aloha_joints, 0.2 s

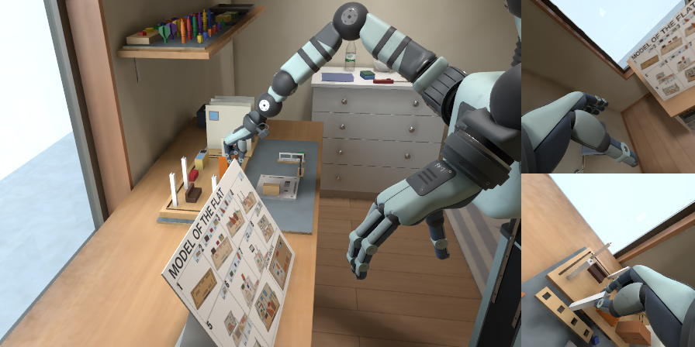R joints 133 33 0 92 12 2 -21, 576 -409 917, 1 0 -100, 96 -27 1, 1, tips 12 29 105, 13 49 106, 6 37 55, -8 35 49. L joints 156 -15 -66 114 -64 -20 -7, 433 357 1160, 0 0 -100, -100 0 0, 81, tips 13 10 103, 18 -89 104, 3 -89 105, -11 -90 102. Torso joints 726. Base. Camera 624 717 1458, -10 -88 -46, -99 11 -1
[2.731, -0.263, -1.152, 1.988, -1.121, -0.344, -0.127, 1.00, 0.013, 0.010, 0.103, 0.018, -0.089, 0.104, 0.003, -0.089, 0.105, -0.011, -0.090, 0.102, 2.316, 0.580, 0.007, 1.613, 0.204, 0.040, -0.363, 0.01, 0.012, 0.029, 0.105, 0.013, 0.049, 0.106, 0.006, 0.037, 0.055, -0.008, 0.035, 0.049, 0.726, 0.000, 0.000, 0.000]

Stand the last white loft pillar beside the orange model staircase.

[2.731, -0.263, -1.151, 1.987, -1.121, -0.344, -0.126, 1.00, 0.013, 0.010, 0.103, 0.018, -0.089, 0.104, 0.003, -0.089, 0.105, -0.011, -0.090, 0.102, 2.257, 0.597, 0.003, 1.447, 0.183, -0.072, -0.377, 0.00, 0.013, 0.038, 0.102, 0.014, 0.040, 0.103, 0.006, 0.037, 0.054, -0.008, 0.035, 0.049, 0.726, 0.000, 0.000, 0.000]
